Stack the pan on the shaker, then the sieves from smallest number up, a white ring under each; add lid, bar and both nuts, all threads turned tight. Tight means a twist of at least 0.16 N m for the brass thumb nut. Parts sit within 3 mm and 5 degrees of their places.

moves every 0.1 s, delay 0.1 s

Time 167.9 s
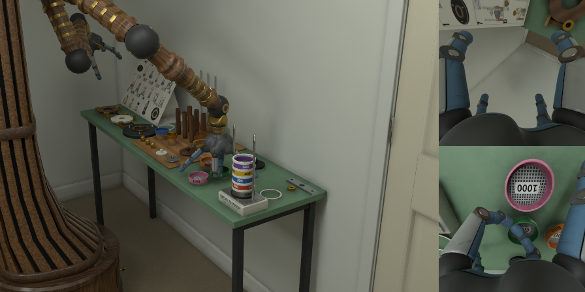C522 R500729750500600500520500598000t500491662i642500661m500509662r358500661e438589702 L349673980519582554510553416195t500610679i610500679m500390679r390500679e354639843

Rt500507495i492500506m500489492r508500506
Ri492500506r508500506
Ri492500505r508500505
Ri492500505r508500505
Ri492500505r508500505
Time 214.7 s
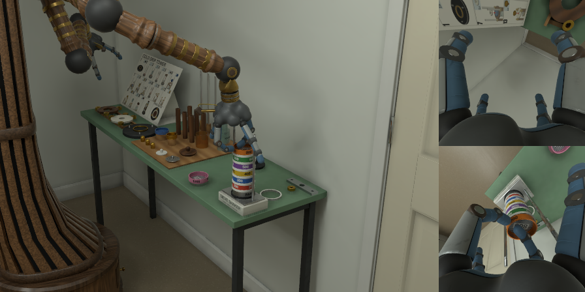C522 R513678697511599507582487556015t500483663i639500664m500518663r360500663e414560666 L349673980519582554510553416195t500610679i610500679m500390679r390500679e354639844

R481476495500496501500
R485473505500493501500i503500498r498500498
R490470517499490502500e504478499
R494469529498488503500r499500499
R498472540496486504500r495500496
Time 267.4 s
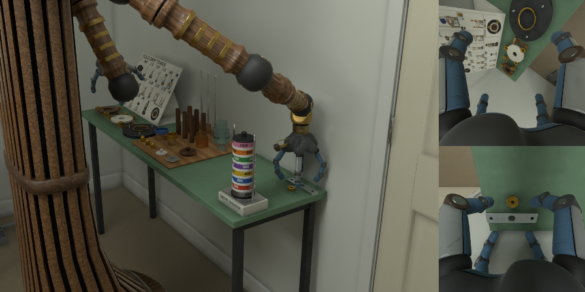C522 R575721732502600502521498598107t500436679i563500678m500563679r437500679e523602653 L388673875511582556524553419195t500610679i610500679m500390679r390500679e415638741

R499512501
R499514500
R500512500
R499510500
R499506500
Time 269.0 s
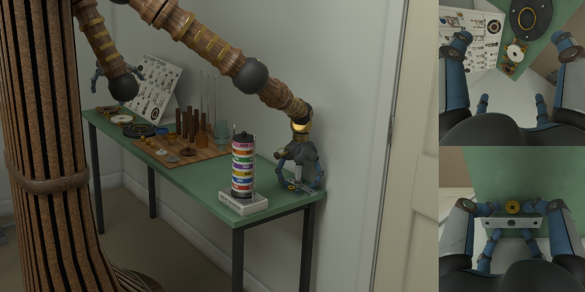C522 R575729733502600502521498598073t500454679i547500679m500547679r452500679e521605658 L388673875511582556524553419195t500610679i610500679m500390679r390500679e415638741

Rt500513495i483500494m500483494r518500494
Rt500515495i480500493m500480493r521500493
R499500500499500501500t500494503i506500503m500506503r495500503
R499503500r487500505
R499503500499500501500t500488504i513500505m500513505r486500505
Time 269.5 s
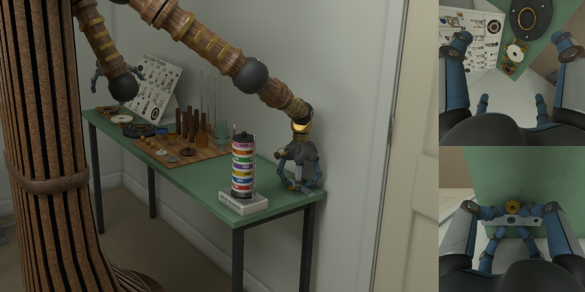C522 R575730733501600501521499598061t500460677i540500677m500541678r460500678e521606660 L388673875511582556524553419195t500610679i610500679m500390679r390500679e415638741

R499502500499500501500t500494502i505500502m500505501r495500501
Rt500495502
Rt500503501i497500501m500496501r504500501
Rt500504501m500497501
Rt500505500i496500500m500496500r505500500
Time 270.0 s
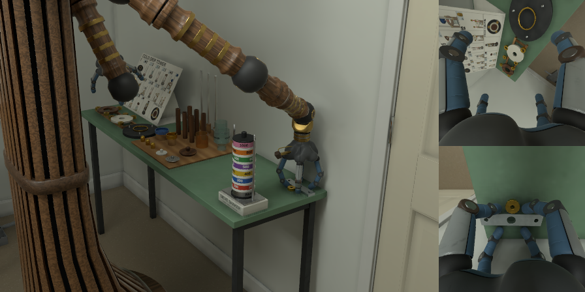C522 R575730733500600500521500598064t500459679i541500679m500542679r459500679e521605662 L388673876511582556524553419195t500610679i610500679m500390679r390500679e415638741

Rt500506500i495500500m500495500r506500500
Rt500506500i495500500m500495500r506500500
Rt500506500i495500500m500495500r505500500
Rt500506500i495500500m500495500r506500500
Rt500501500i495500500m500495500r501500500
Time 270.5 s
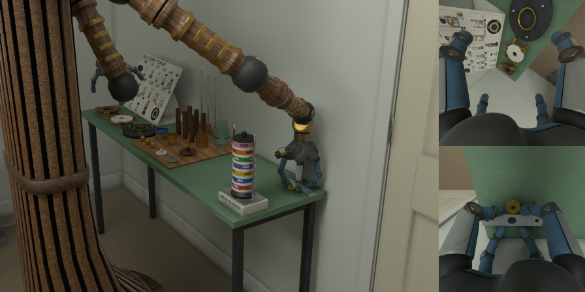C522 R575730732500600499521501598051t500466680i535500679m500536679r466500679e521605662 L388673875511582556524553419195t500610679i610500679m500390679r390500679e415638741

Ri495500500m499500500
Rt500508497i492500497m500492497r510500496
Rt500514494i485501493m501484493r519500492
Rt500518492i478501489m501477489r525499488
Ri480502490m503479490r523497489
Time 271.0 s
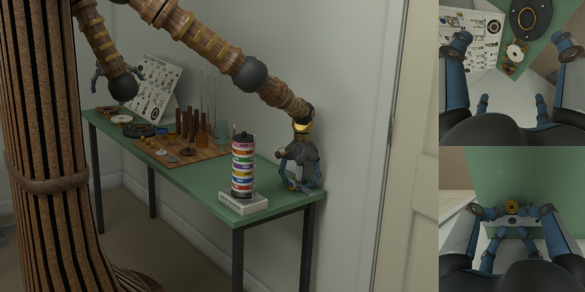C522 R575730732500600499521501598041t500469678i528497677m497529677r471504677e521605662 L388673876511582556524553419195t500610679i610500679m500390679r390500679e415638741

Ri484505492m505483492r520493490
R498501501t500515493i487508494m508487494r516490493
R498499501i487509494r515488493e502497503
R498495500
R499490499i487510494m509487494r515486492
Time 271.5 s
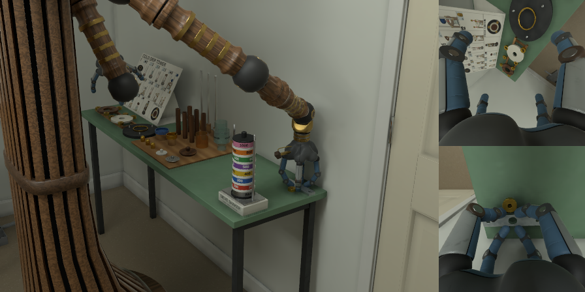C522 R575729733500600500521500598033t500474676i526495676m496527676r474506676e522604661 L388673876511582556524553419195t500610679i610500679m500390679r390500679e415638741

R499486500t500510495i485505492m504485492r517494491
R499483501
R498484500
R499485499
R499489500
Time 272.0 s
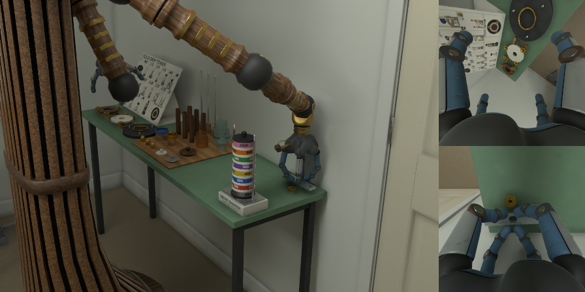C522 R575722733500600500521500598030t500474676i525493676m494524675r476508675e524601656 L388673875511582556524553419195t500610679i610500679m500390679r390500679e415638741

hold
R498498500
hold
hold
hold
R497487499
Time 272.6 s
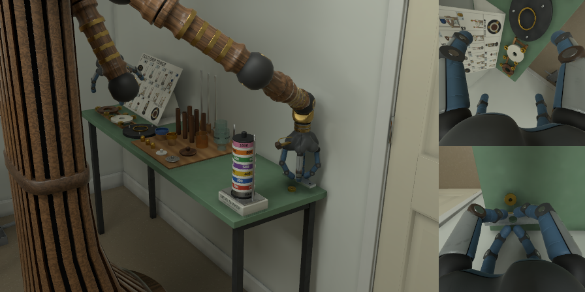C522 R575721733500600500521500598030t500474676i525493676m494524674r477508675e524601655 L388673875511582556524553419195t500610679i610500679m500390679r390500679e415638741

R495475498
R492466495e508485481
R486461492e508483476
R480458489500501500500e506483471
R476457487e504484469
